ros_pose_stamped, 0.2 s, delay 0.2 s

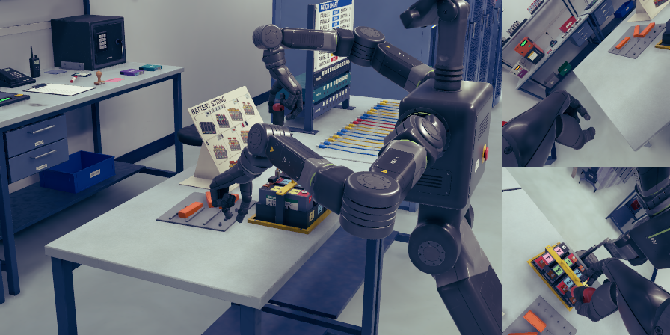R 489 -160 309, 30 9 -95, -92 -25 -31, 38, tips 14 20 125, 24 74 126, 6 73 125, -10 40 66, -21 39 60. L 367 371 201, 0 0 -100, -99 17 0, 6, tips 16 -32 124, 16 -62 126, 6 -43 74, -10 -40 66, -22 -39 59. Base. Camera -306 1658 792, 42 -85 -31, -90 -44 0
right_pose: {position: {x: 0.4894, y: -0.1605, z: 0.3086}, orientation: {x: -0.784, y: 0.601, z: -0.093, w: 0.126}}
right_gripper: {position: 0.0380}
right_thumb: {thumb_x: 0.0145, thumb_y: 0.0204, thumb_z: 0.1246}
right_index: {index_x: 0.0238, index_y: 0.0736, index_z: 0.1257}
right_middle: {middle_x: 0.0058, middle_y: 0.0732, middle_z: 0.1252}
right_ring: {ring_x: -0.0099, ring_y: 0.0405, ring_z: 0.0661}
right_little: {little_x: -0.0210, little_y: 0.0388, little_z: 0.0597}
left_pose: {position: {x: 0.3666, y: 0.3713, z: 0.2008}, orientation: {x: 0.646, y: -0.763, z: 0.000, w: 0.002}}
left_gripper: {position: 0.0060}
left_thumb: {thumb_x: 0.0155, thumb_y: -0.0319, thumb_z: 0.1240}
left_index: {index_x: 0.0159, index_y: -0.0625, index_z: 0.1257}
left_middle: {middle_x: 0.0062, middle_y: -0.0433, middle_z: 0.0739}
left_ring: {ring_x: -0.0098, ring_y: -0.0404, ring_z: 0.0656}
left_little: {little_x: -0.0216, little_y: -0.0393, little_z: 0.0595}
base: {forward: 0.0000, left: 0.0000, turn_left: 0.000}

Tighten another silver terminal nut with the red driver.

right_pose: {position: {x: 0.4891, y: -0.1597, z: 0.3088}, orientation: {x: -0.714, y: 0.683, z: -0.106, w: 0.114}}
right_gripper: {position: 0.0183}
right_thumb: {thumb_x: 0.0155, thumb_y: 0.0294, thumb_z: 0.1246}
right_index: {index_x: 0.0238, index_y: 0.0654, index_z: 0.1252}
right_middle: {middle_x: 0.0064, middle_y: 0.0662, middle_z: 0.1247}
right_ring: {ring_x: -0.0094, ring_y: 0.0405, ring_z: 0.0660}
right_little: {little_x: -0.0207, little_y: 0.0387, little_z: 0.0597}
left_pose: {position: {x: 0.3665, y: 0.3718, z: 0.2007}, orientation: {x: 0.646, y: -0.763, z: 0.001, w: 0.002}}
left_gripper: {position: 0.0062}
left_thumb: {thumb_x: 0.0154, thumb_y: -0.0317, thumb_z: 0.1240}
left_index: {index_x: 0.0158, index_y: -0.0624, index_z: 0.1257}
left_middle: {middle_x: 0.0061, middle_y: -0.0433, middle_z: 0.0740}
left_little: {little_x: -0.0211, little_y: -0.0394, little_z: 0.0588}
base: {forward: 0.0001, left: 0.0001, turn_left: 0.000}
